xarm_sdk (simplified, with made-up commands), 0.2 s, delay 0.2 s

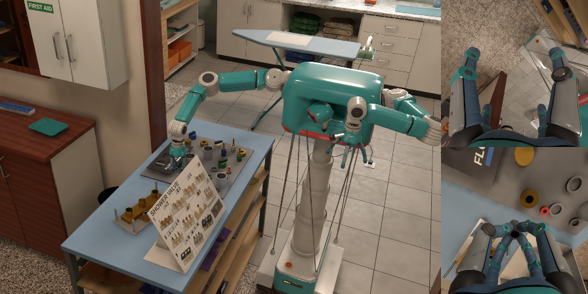R 420 -603 126, 1 -1 -100, 34 94 -1, 13, tips 0 -12 123, 14 0 123, 0 14 124, -13 0 123. L 393 140 392, 0 0 -100, 0 -100 0, 126, tips 0 73 123, 73 0 123, 0 -73 123, -73 0 123. Base. Camera 1878 223 1348, -77 -32 -55, -40 92 2
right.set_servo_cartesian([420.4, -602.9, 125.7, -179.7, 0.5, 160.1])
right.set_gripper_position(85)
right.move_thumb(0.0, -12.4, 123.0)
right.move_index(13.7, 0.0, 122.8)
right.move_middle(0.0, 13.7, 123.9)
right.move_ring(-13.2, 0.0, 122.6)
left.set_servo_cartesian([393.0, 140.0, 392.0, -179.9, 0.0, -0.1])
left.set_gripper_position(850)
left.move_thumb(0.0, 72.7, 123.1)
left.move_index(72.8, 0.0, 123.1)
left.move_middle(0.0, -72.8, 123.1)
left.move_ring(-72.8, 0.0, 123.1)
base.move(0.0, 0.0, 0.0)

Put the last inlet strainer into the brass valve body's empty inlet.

right.set_servo_cartesian([423.0, -602.9, 124.6, -179.7, 0.3, 160.1])
right.set_gripper_position(3)
right.move_thumb(0.0, -0.8, 116.7)
right.move_index(-2.0, 0.0, 114.0)
right.move_middle(0.0, -5.9, 113.2)
right.move_ring(1.9, 0.0, 113.9)
left.set_servo_cartesian([396.3, 140.0, 390.9, -179.9, 0.2, -0.1])
base.move(74.2, 0.0, 0.0)
